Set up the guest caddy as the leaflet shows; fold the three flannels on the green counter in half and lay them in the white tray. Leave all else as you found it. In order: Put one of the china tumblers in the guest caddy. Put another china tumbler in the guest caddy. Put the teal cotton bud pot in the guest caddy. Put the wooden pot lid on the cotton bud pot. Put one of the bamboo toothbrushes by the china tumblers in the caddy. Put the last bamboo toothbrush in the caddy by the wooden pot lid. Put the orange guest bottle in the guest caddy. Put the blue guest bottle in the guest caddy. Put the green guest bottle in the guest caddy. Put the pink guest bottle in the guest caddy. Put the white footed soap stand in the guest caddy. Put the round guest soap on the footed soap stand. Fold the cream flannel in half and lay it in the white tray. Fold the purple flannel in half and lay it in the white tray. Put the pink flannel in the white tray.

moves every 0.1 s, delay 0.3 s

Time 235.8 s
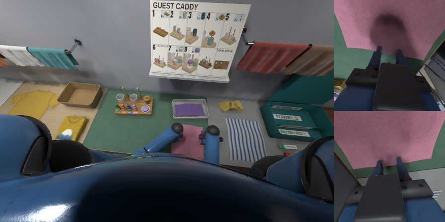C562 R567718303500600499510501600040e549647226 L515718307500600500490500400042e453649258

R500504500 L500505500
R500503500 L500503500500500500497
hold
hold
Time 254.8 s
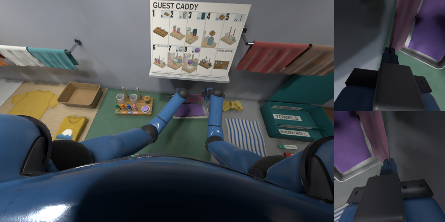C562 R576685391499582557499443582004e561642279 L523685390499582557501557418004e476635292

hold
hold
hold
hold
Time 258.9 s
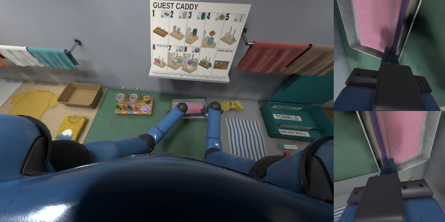C562 R576710360500595530499470595004e558647265 L523710359499595531501531405004e472641282

hold
hold
R500498500 L500498500
R500496500 L500496500
R500493500499500500500 L500493499499500500500
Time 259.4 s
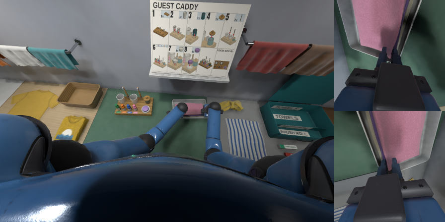C562 R576710360499595530499470595017e558647264 L523710359499595531501531405017e472641282

R500489499498500500500 L500489498498500500500
R500487497498500500505 L500487497498500500505
R499487494498500500500 L499487495497500500500
R499488490497500500513 L498488490497500500513
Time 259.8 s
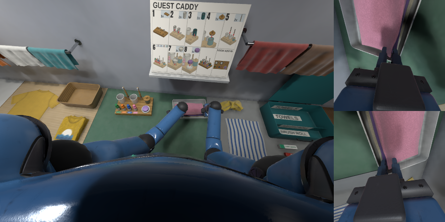C562 R576707360500596529499471596017e559647265 L523707359499596530501530404017e472641282

R498489485497500500500 L498489485497500500500
R497489480497500500524 L497489480497500500521
R496487476496501500500 L496488476497500500500
R494487472496501500510 L495487473497500500510
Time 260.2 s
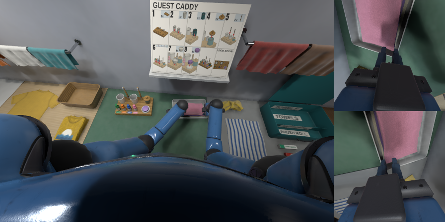C562 R576702356500597526499474597025e558647264 L523702356500597526501526403028e471641280

R493488470497501500500 L493488472496501500500
R491490466497502500509 L491490470496502500509
R489490463497502500500 L490491468497503500500
R489491464497503500508 L489491468498503501508
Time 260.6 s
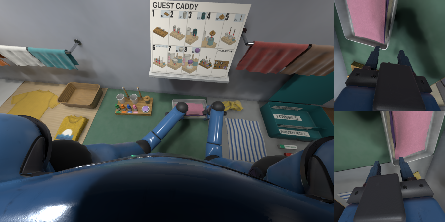C562 R573696343500598521500479598052e556649254 L520696343500598521500521402052e466645273

R489492466497503501500 L489491470498502501500
R490493469498502501506 L491493474497502500506
R492494474498502500500 L492494478498502500500
R493495479498502500503 L493495482498502500503
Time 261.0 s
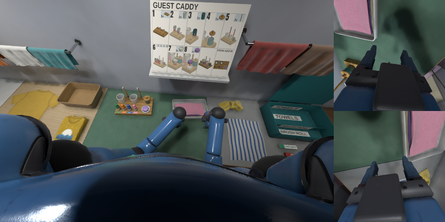C562 R569692328500599516505484599069e553649241 L516692329500598517496517402069e459648265

R495496483 L495496486
R496497488499501500500 L496497490499501500500
R497498492 L497498493
R499499495 L499499496
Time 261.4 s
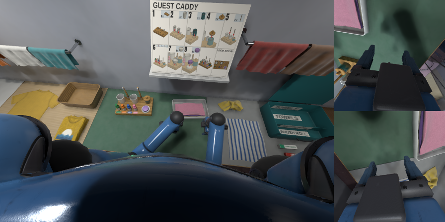C562 R565690318501599515507485599078e552649232 L513690321501599515493515401078e454649260

hold
L500500500499500501503
hold
L500500500500500500500
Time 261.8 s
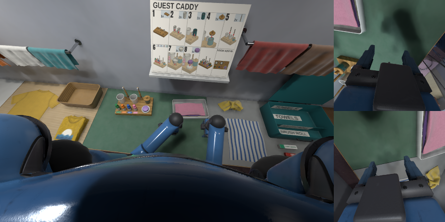C562 R565689315501599514508486599078e551648230 L512689319501599514493514401078e453649259

hold
L500500500500500500503
hold
hold
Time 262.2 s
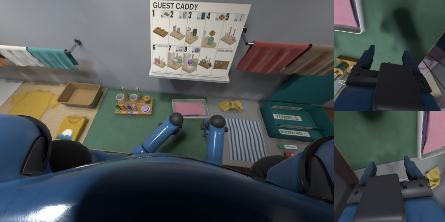C562 R565689315501599514508486599078e551648230 L512689319500599514493514401081e454649259

hold
hold
hold
hold
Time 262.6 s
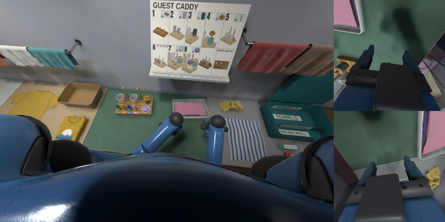C562 R565689315501599514508486599078e551648230 L512689319500599514493514401081e454649259

hold
hold
hold
hold
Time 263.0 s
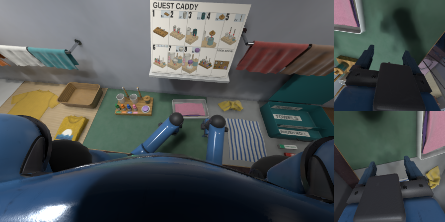C562 R565689315501599514508486599078e551648230 L512689319500599514493514401081e454649259

done
